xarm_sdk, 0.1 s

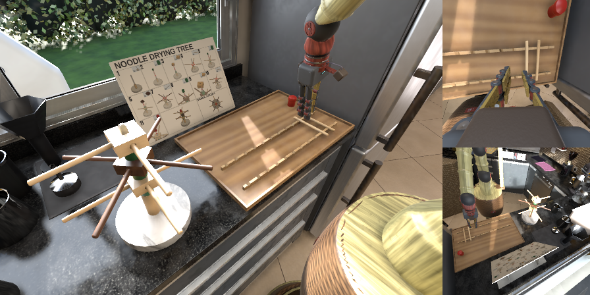R 477 -214 120, 1 -20 -98, 5 -98 20, 28. Camera 115 404 536, 61 -43 -67, -58 -81 -1
arm.set_servo_cartesian([476.5, -214.5, 120.2, 168.7, 0.1, 3.2])
arm.set_gripper_position(179)

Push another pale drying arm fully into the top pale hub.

arm.set_servo_cartesian([482.4, -257.4, 94.8, 167.0, 0.1, 3.2])
